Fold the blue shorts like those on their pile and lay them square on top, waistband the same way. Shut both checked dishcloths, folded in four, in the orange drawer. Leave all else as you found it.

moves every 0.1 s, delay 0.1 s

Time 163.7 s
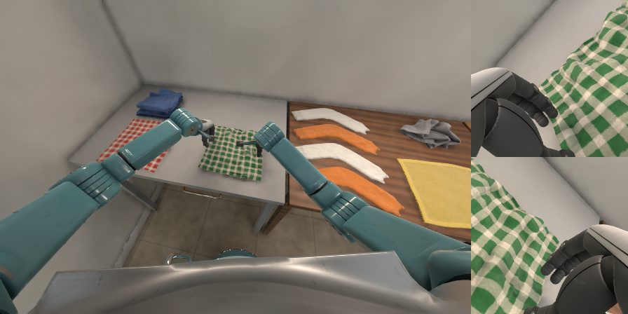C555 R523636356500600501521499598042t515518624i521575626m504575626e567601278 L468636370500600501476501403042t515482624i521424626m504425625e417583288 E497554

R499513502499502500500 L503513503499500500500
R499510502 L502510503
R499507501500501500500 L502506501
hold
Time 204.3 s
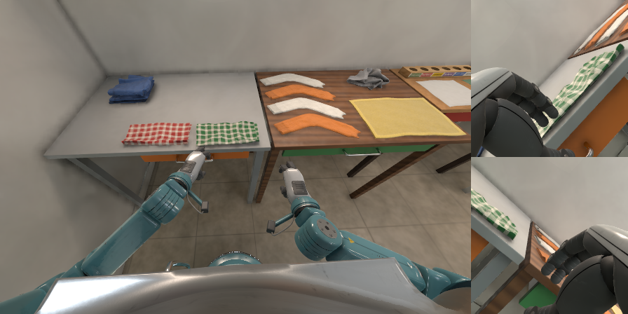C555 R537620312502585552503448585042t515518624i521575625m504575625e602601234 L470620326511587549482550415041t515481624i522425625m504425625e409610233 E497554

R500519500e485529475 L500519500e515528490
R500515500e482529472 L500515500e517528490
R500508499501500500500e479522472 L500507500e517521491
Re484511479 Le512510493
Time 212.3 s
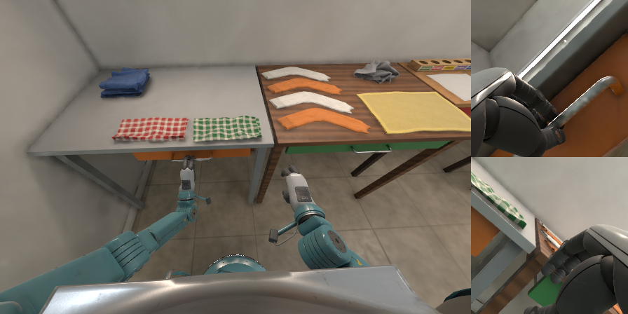C555 R537617307502585553503447585042t515518624i521575625m504575625e593603216 L450643347495513599501599487000t516457623i522444625m503444625e431609254 E497554

L502499474
L502499472
L503499469
L503499467
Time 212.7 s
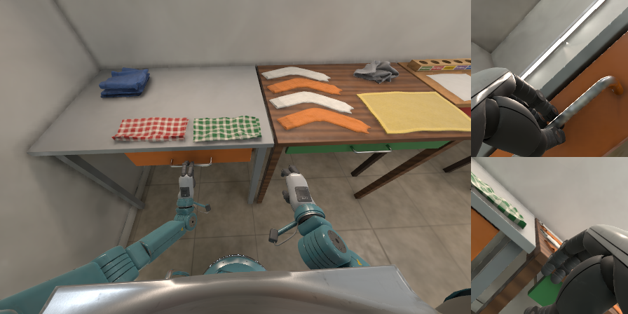C555 R537617307502585553503447585042t515518624i521575625m504575625e593603216 L450643339495513599501599487000t516457623i522444625m503444625e426611245 E497554

L503499466e490504470
L503499465
L503499465
L503499465
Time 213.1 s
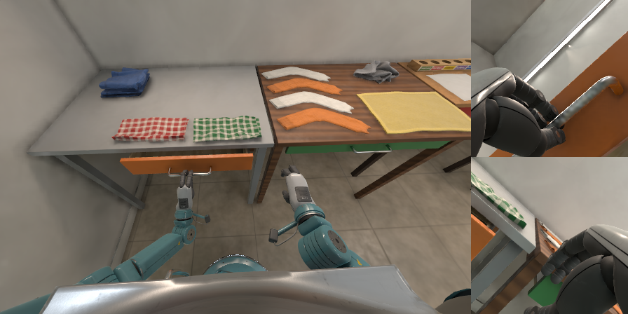C555 R537617307502585553503447585042t515518624i521575625m504575625e593603216 L451643327495513599501599487000t516457623i522444625m503444625e422612235 E497554

L502499466
L502498466
L503498468
L502499469
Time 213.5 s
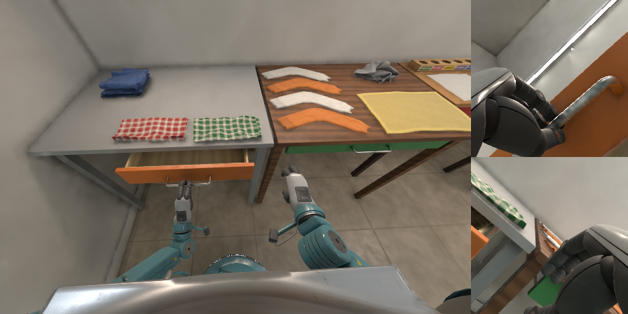C555 R537617307502585553503447585042t515518624i521575625m504575625e593603216 L451643318495513599501599487000t516457623i522444625m503444625e420612229 E497554

L502499472
L502498473
L502498476
L502499479
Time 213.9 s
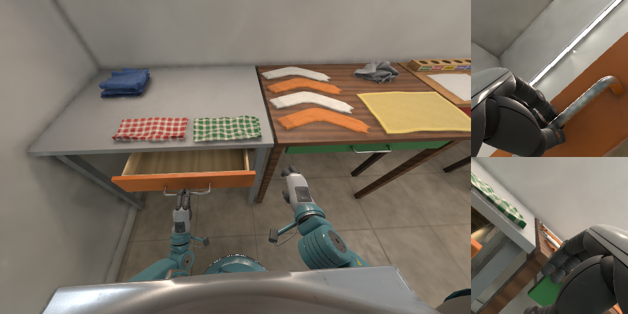C555 R537617307502585553503447585042t515518624i521575625m504575625e593603216 L452643308495513599501599487000t516457623i522444625m503444625e417611222 E497554

L502499485
hold
hold
hold
L501498487
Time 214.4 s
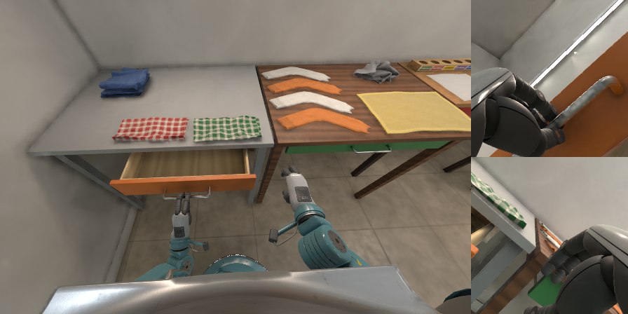C555 R537617307502585553503447585042t515518624i521575625m504575625e593603216 L452643307495513599501599487000t516457623i522444625m503444625e417611221 E497554

L502498482
L502499478
L502499477
L502498477
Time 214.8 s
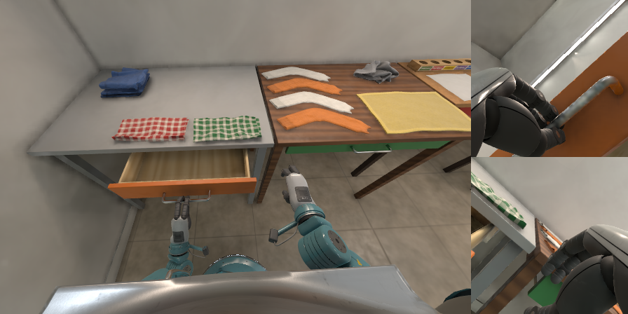C555 R537617307502585553503447585042t515518624i521575625m504575625e593603216 L452643302495513599501599487000t516457623i522444625m503444625e417611219 E497554

L502498477
L502498477
L502498477
L502498478
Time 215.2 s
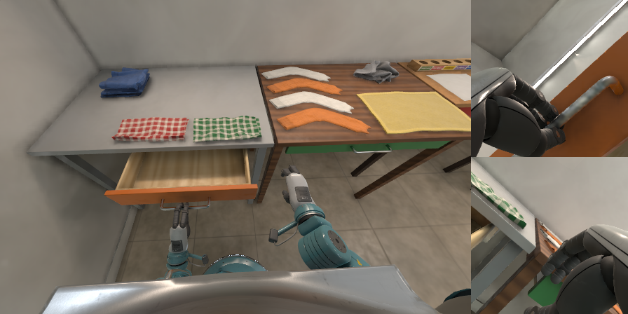C555 R537617307502585553503447585042t515518624i521575625m504575625e593603216 L452643295495513599500599487000t516457623i522444625m503444625e415610214 E497554

L502498479e501497487
L502498480e501497487
L501498481
L501498481
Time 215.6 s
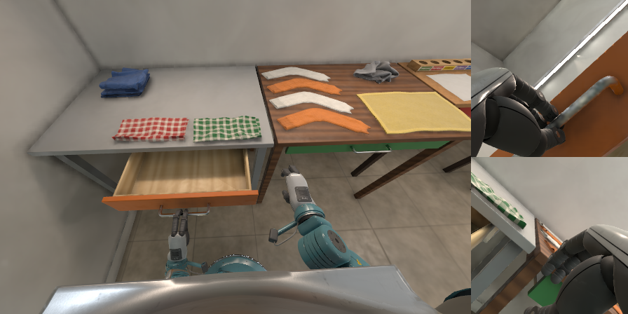C555 R537618307502585553503447585042t515518624i521575625m504575625e593603216 L452643290495513599500599487000t516457623i522444625m503444625e416609211 E497554

L502498481
L502498482
L501498483
L501498484
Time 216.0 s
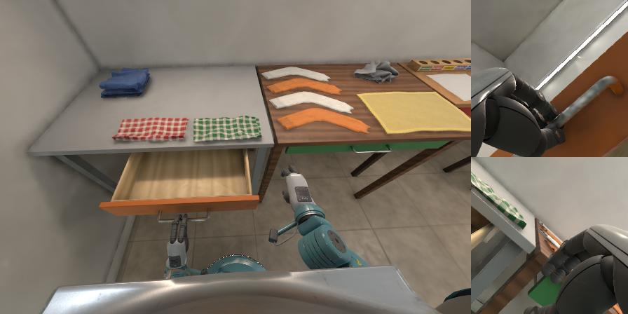C555 R537618307502585553503447585042t515518624i521575625m504575625e593603216 L453643285495513599500599487000t516457623i522444625m503444625e415608208 E497554

L501498485
L501498488
hold
hold
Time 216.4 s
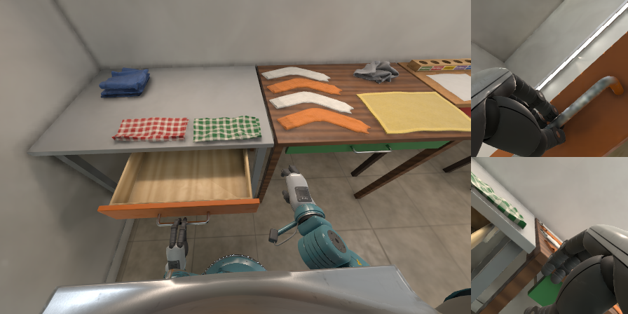C555 R537618307502585553503447585042t515518624i521575625m504575625e593603216 L453643283495513599500599487000t516457623i522444625m503445625e415608207 E497554

L501498494t503475487i497517492m501507496
L501498495t501491497i499506498m500502499
Lt500501500i501500500m500499500
R500499500 L500498494t500501500i502499500m500499500
R500498504500499500500 L501497487498500500500t500501500i501499500m500498500
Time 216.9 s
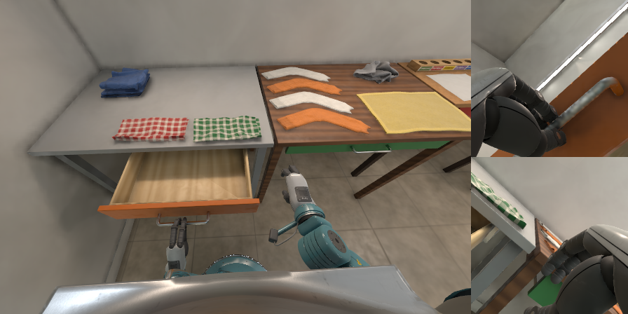C555 R537617307502585553503447585042t515518624i521575625m504575625e593603216 L453643283495512599500599488003t516460624i522442625m503442626e415608208 E497554

R501496510499497500500 L501494479496500500500t500500499i501498499m500499499
R501493515499494500500 L501483475492500499500t500504499i501496499m500497499
R501491519498493500500 L501472480489500499500t500512500i500489500m500490499
R501491520498493500500 L501464492488500500500t499519501i499484501m500485500
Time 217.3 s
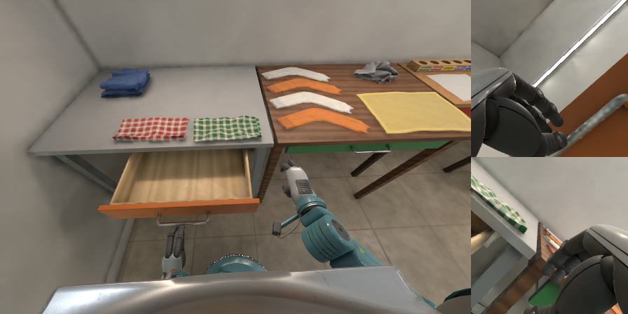C555 R537615313498586551497449586042t515518624i521575625m504575625e596603224 L453637275495524597501597476013t516465623i523437625m503438625e407602198 E497554

R501491520498493500500 L501461503489501500500t500516501e475477481
R501491520499493500500 L502460513489502499500i499494500
R501491520499493499500 L503461519489503499500t500505500m501497500
R501491520498493499500 L504465524488503500500
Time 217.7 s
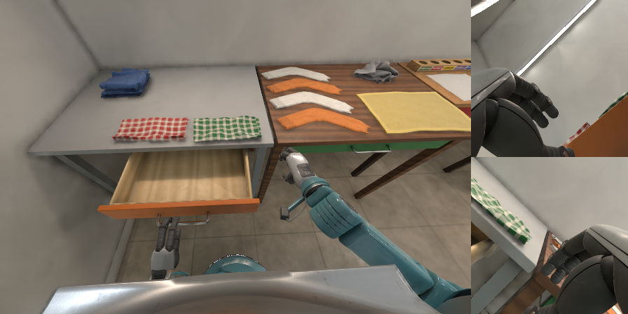C555 R537611322493587549488450586042t515518624i521575625m504575625e601600235 L454621279498540591501591460040t515480624i522425625m504426625e398593192 E497554

R501491520498492500500 L505470528487504500500
R501492520498492500500 L506475531487506501500
R500492519498491500500 L507480532488509501500
R500492518497489498500 L509484534488510501500
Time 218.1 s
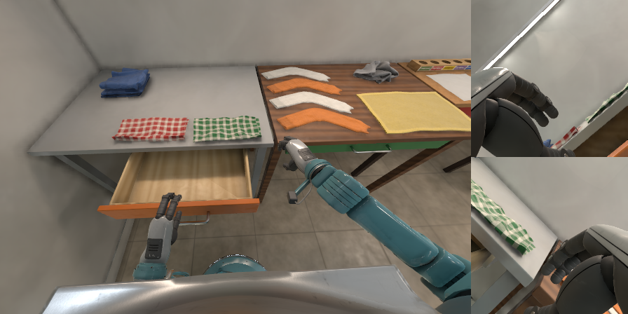C555 R537608330488588545477453585042t515518624i521575625m504575625e606595245 L457611291504558582495582443041t515481624i522425625m504425625e395592194 E497554

R500492517496488497500 L511487535488510501500e499514527
R500493516495487497500 L513489534488510502500e495516542
R500493515495487497500 L514492533488510502500e491514554
R500494514496487498500 L516495530488510502500e490509559
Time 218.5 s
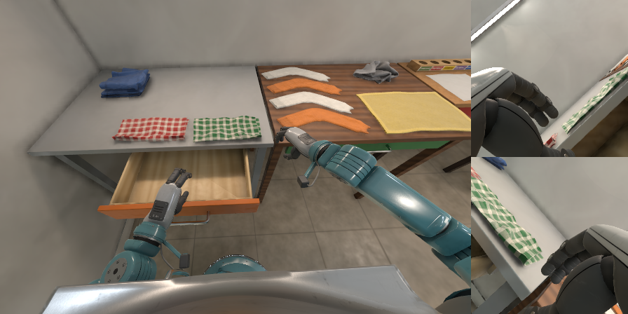C555 R537605336485591538462459583042t515518624i521575625m504575625e611588254 L462607303513569571486572432041t515481624i522425625m504425625e395597204 E497554

R499494513496488498500 L516495527488511503500
R499495512496489498500 L517495523490512504500
R499495511496489498500 L517496520491513505500
R499496511496489497500 L518496519492514505500
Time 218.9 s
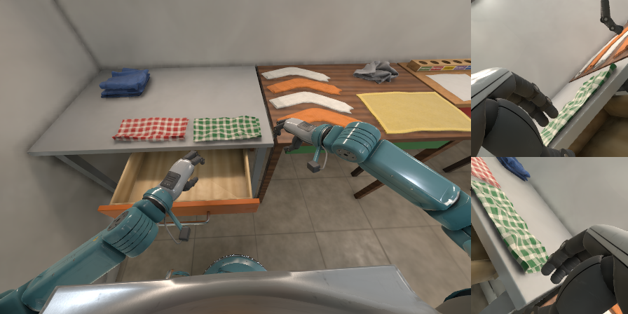C555 R537603341483594530446466577042t515518624i521575625m504575625e614580262 L469605314519580557471560426041t515481624i522425625m504425625e391599229 E497554

R498496510497489497500 L519496518492514505500
R497496510497489498500 L520496516492514505500
R498496509496489498500 L522495514492513504500
R498497509496489498500 L522495513492513504500
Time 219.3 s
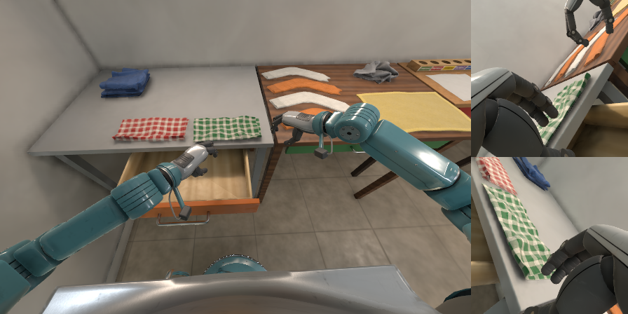C555 R536601345482596522433472569042t515518624i521575625m504575625e613575269 L477604320522587543451549427041t515481624i522425625m504425625e391594249 E497554

R497498509496489498500 L523496512492514505500
R497498509496489497500 L523497511492514505500
R496498508497489497500 L524497510492513505500
R496498507497489497500 L524497509492513505500
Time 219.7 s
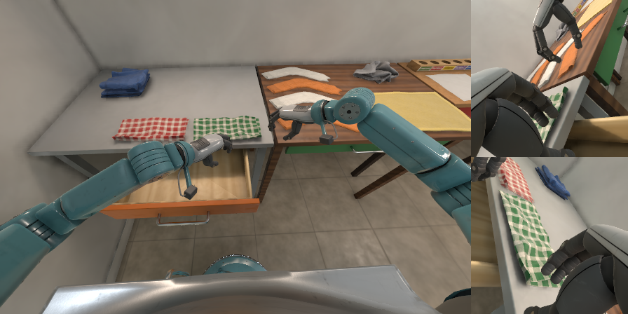C555 R535600349483598513420479557042t515518624i521575625m504575625e609572278 L488602325522594526433534435041t515481624i522425625m504425625e397587270 E497554

R496499507497489497500 L525497508493513505500
R495500508498488497500 L526497507494514505500
R495500508499487496500 L527497507495515505500
R495500507499486496500 L528498506497515506500
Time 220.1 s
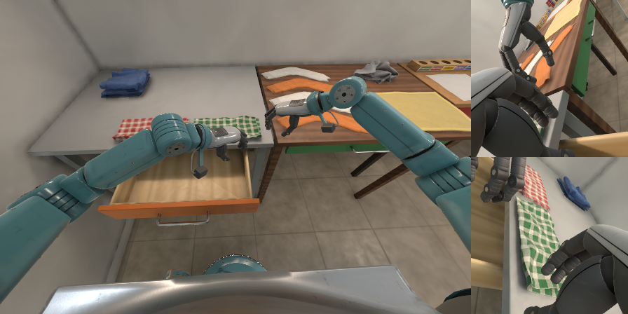C555 R533600352486599507411485542042t515518624i521575625m504575625e603571285 L499601328519597513418523448041t515481624i522425625m504425625e406581282 E497554

R494500506499486496500 L528498505498514506500
R493500506499486496500 L528499504498514506500
R493501507499487495500 L528499504498514506500
R493501507499487495500 L528499504498515506500
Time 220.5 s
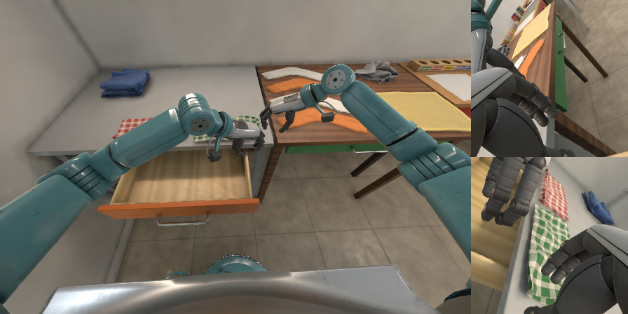C555 R531600354491599504404490525042t515518624i521575625m504575625e598570290 L510601330512599508408514463041t515481624i522425625m504425625e416577290 E497554

R493501506499487496500 L528500503498515506500
R493502506499486496500 L528500503498514506500
R493502506499487496500 L528500502498514506500
R494501505499489496500 L524500501498512505500
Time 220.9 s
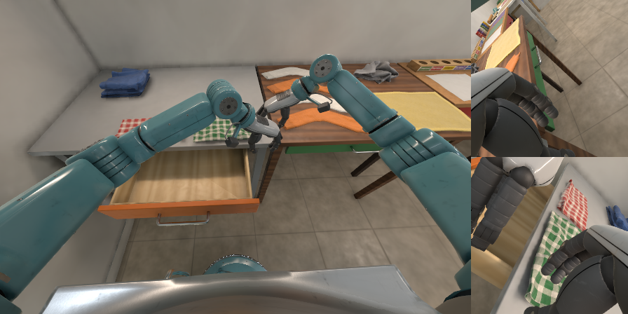C555 R528601357496600501400496506042t515518624i521575625m504575625e589566297 L521601331504600503401505484041t515481624i522425625m504425625e430570296 E497554

R496501504500491497500 L519500501498509503500
R497500502500495498500 L510499501499505502500
R499500501
L500500500
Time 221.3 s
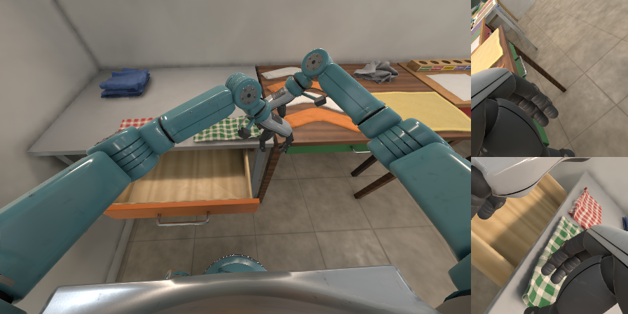C555 R526601358500600500400500495042t515518624i521575625m504575625e582564301 L528601331500600500400500495041t515481624i522425625m504425625e442566298 E497554

hold
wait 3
L500500501
hold
hold
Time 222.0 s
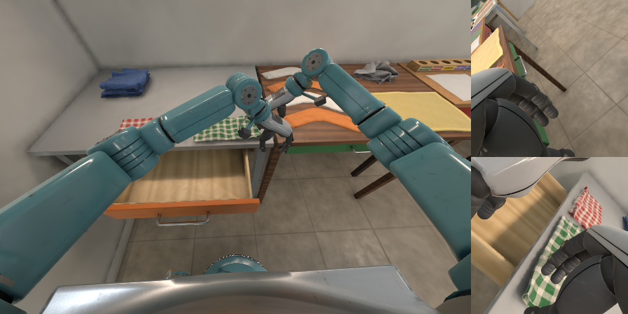C555 R527601358500600500400500495042t515518624i521575625m504575625e582564301 L528601331500600500400500495041t515481624i522425625m504425625e442566298 E497554

hold
B502504500
B507513500
B515525500
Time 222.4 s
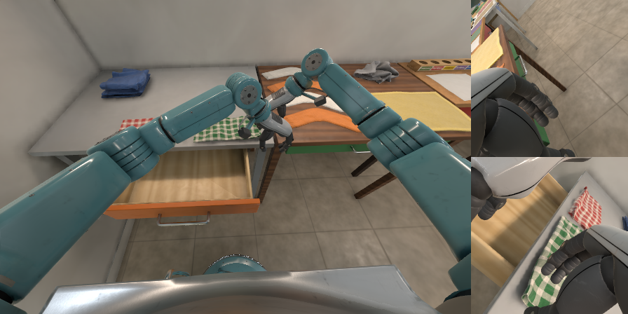C554 R526601358500600500400500495042t515518624i521575625m504575625e582564301 L527601331500600500400500495041t515481624i522425625m504425625e442566299 E497554

B522537499
B526545499
B528549499
B529549500
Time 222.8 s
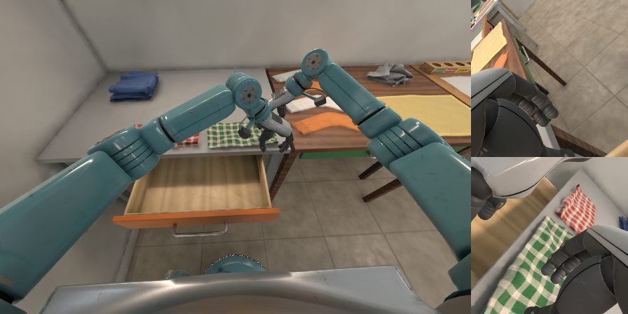C555 R527601358500600500400500495042t515518624i521575625m504575625e585564299 L528601331500600500400500495041t515481624i522425625m504425625e445566297 E497554

B526545499
B521537499
B515527500
B508514500
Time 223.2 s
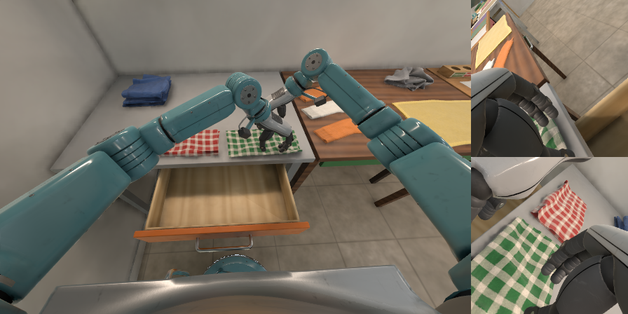C555 R527601358500600500400500495042t515518624i521575625m504575625e583564301 L528601331500600500400500495041t515481624i522425625m504425625e443566298 E497554

hold
hold
hold
hold
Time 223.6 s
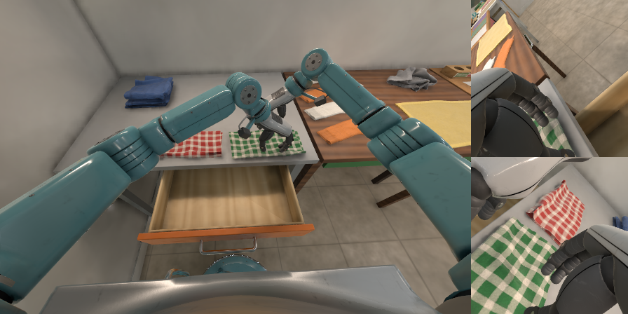C555 R527601358500600500400500495042t515518624i521575625m504575625e582564301 L528601331500600500400500495041t515481624i522425625m504425625e442566298 E497554

hold
R500500500
hold
hold
R499505504 L500505504e500497501
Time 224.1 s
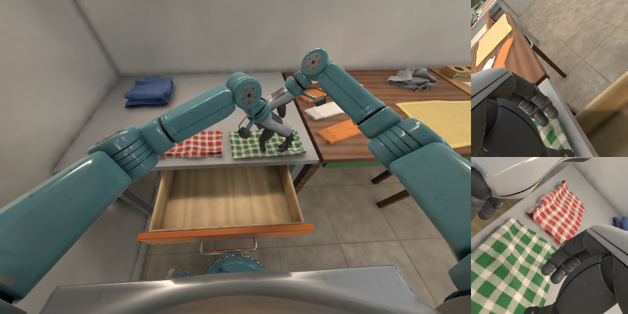C555 R527601358500600500400500495042t515518624i521575625m504575625e582564301 L528601331500600500400500495041t515481624i522425625m504425625e442566298 E497554

R499511508 L501511508e501494502
R499514509 L501515509e501493502
R499515508 L501515508e502494502
R499515506 L500515506e501495502
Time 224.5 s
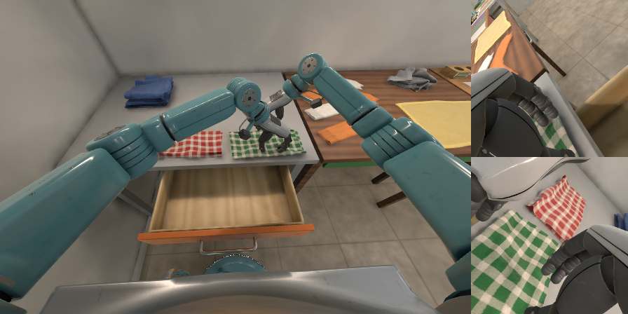C555 R526606361500600500400500495042t515518624i521575625m504575625e579564302 L528606334500600500400500495041t515481624i522425625m504425625e443564299 E497554

R499515504 L500515505e501497501
R500514503 L499514503e500498500
R500511502 L500511502e500499500
R500506501 L500506501
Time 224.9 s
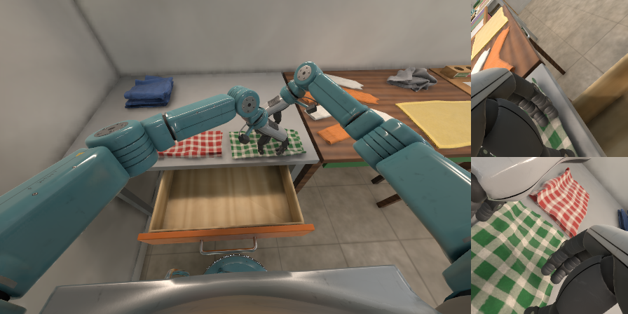C555 R526612363500600500400500495042t515518624i521575625m504575625e576565302 L528612336500600500400500495041t515481624i522425625m504425625e444562300 E497554

hold
L500500500
hold
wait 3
L501500499
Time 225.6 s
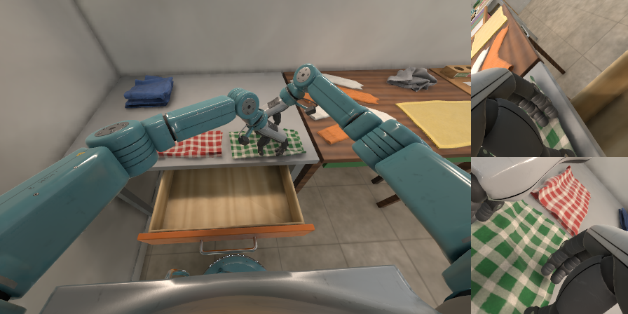C555 R526613363500600500400500495042t515518624i521575625m504575625e576566302 L528613336500600500400500495041t515481624i522425625m504425625e444562299 E497554

hold
hold
hold
R500502500 L500502500
R500504500 L500503500e499497501
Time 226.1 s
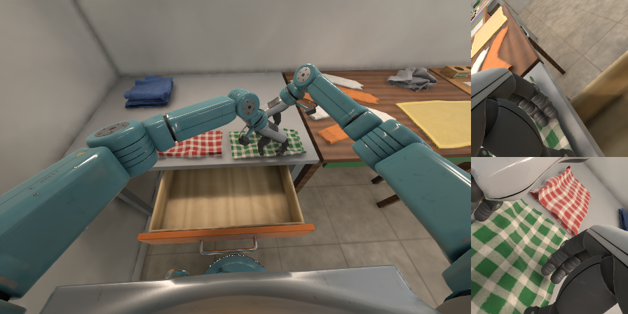C555 R526613363500600500400500495042t515518624i521575625m504575625e576566302 L528613336500600500400500495041t515481624i522425625m504425625e444562299 E497554

hold
L499501501
hold
hold
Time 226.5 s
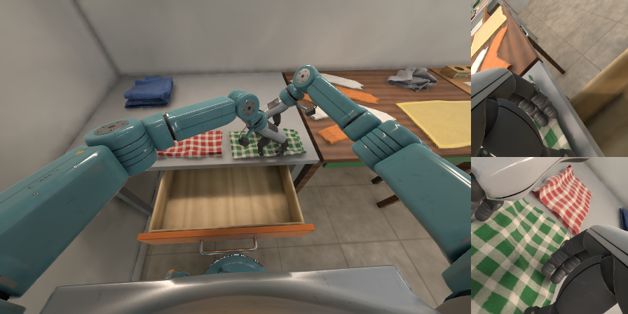C555 R526614363500600500400500495042t515518624i521575625m504575625e576566302 L528614336500600500400500495041t515481624i522425625m504425625e444562300 E497554

R500500503 L501500502
R500501505 L501501505e504496500
R499503504 L501503504e503495501
R500505502 L500505502e501497501
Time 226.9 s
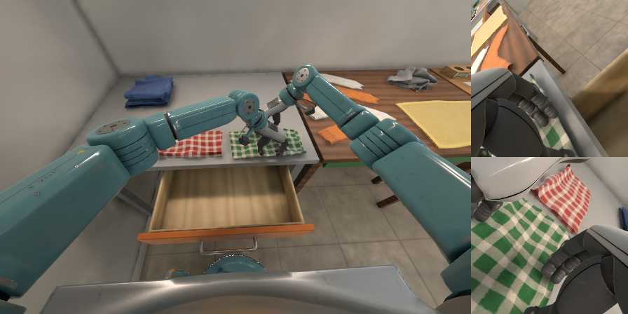C555 R526614364500600500400500495042t515518624i521575625m504575625e574565303 L528614337500600500400500495041t515481624i522425625m504425625e445561300 E497554

R500506500 L500506500e501500500
R500505500 L500505500
R500504500 L500504500
R500503500
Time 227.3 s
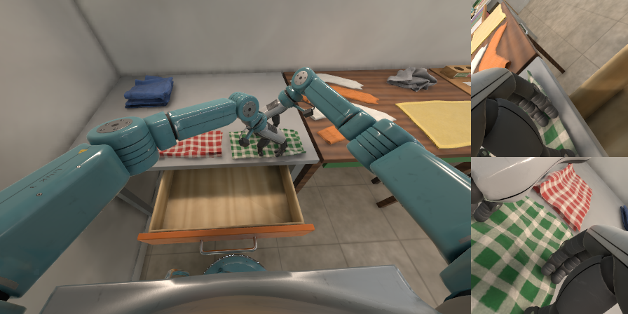C555 R526616364500600500400500495042t515518624i521575625m504575625e573566303 L528616337500600500400500495041t515481624i522425625m504425625e445561300 E497554

L500501500
Lm500500501
Rm500500501
Rt500501500
Rt500503500i500498500m500498500 Lt500497500i500502500m500502500
Rt500505500i500496500m500495500 L500502500t500495500i500505500m500505500
R500502500t500505500
Rt500505500i500496500m500495500 Lt500495500i500505500m500505500
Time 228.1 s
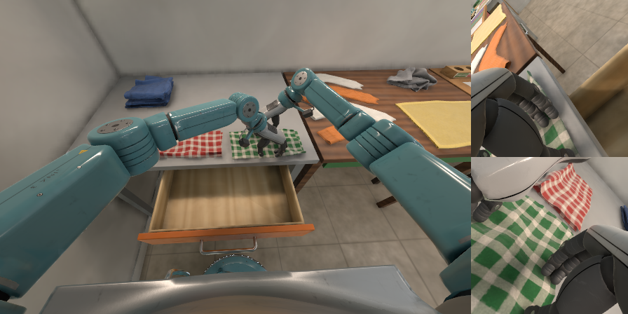C555 R526616364500600500400500495037t515521624i521573625m504572625e573566303 L529616337500600500400500495036t515479624i522428625m504428625e445561300 E497554

Rt500504500i500496500m500495500 Lt500496500i500504500m500505500
Rt500504500i500496500m500495500 Lt500496500i500505500m500505500
Rt500505500i500496500m500495500 Lt500496500i500505500m500505500
Rt500505500i500496500m500495500 Lt500495500i500505500m500505500
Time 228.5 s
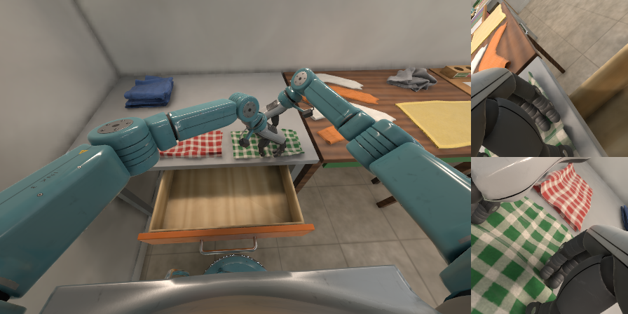C555 R526616364500600500400500495028t515524625i521568625m504566625e573566303 L528616337500600500400500495027t515476624i522434625m504434625e445561300 E497554

Rt500505500i500496500m500495500 Lt500495500i500505500m500505500
Rt500505500i500496500m500495500 Lt500495500i500505500m500505500
Rt500505500i500496500m500495500 Lt500495500i500505500m500505500
Rt500505499i500496500m500495500 Lt500494500i500505500m500505500
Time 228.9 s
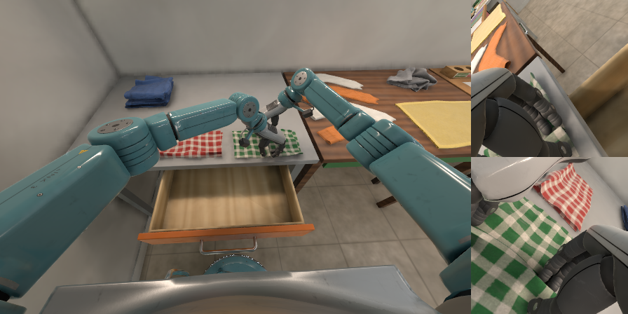C555 R526616364500600500400500495018t515529625i521563625m504561625e573566303 L528616337500600500400500495017t515472625i522439625m504439625e445561300 E497554

Rt500506499i500496500m500495500 Lt500494500i500505500m500505500
Rt500505500i500496500m500495500 Lt500494500i500505500m500505500
Ri500496500m500495500 L500503500t500493500i500505500m500505500
Rt500504500i500496500m500495500 Lt500493499i500505500m500505500
